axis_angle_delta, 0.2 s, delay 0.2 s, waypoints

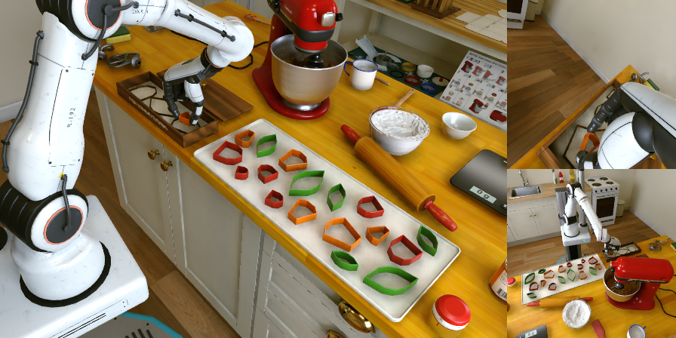R 486 284 962, -1 1 -100, -41 91 1, 20, tips 21 37 177, 21 93 178, 9 63 91, -14 60 82, -31 59 74. Base. Camera 39 -600 1649, 47 58 -67, 81 -58 6

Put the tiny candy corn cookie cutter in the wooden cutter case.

position: 0.0 0.0 -1.3; rotation: 0.67 -0.72 -0.17 0.1; gripper: 0.5; thumb: 0.0 0.5 -0.1; index: 0.1 -0.5 -0.1; middle: 0.0 0.0 0.1; ring: 0.0 -0.1 0.1; little: 0.1 -0.1 0.1
base: 0.0 0.0 0.0
